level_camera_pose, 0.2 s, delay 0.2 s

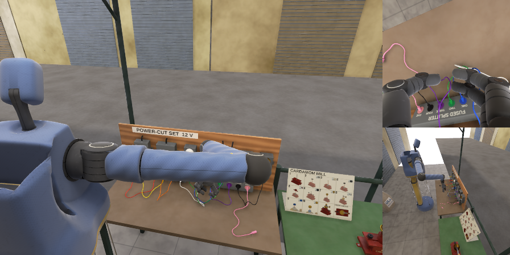R 86 1020 1091, 9 99 12, -81 0 58, 22, tips 0 -23 159, 15 21 160, -15 22 160. Base. Camera 1197, -1 46 89, 100 1 0
R521755523509599512419500558022t500500500i500500500m500500500 B500500500

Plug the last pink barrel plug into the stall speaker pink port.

R545764509511599509434501575026t500498500i500502500m500502500
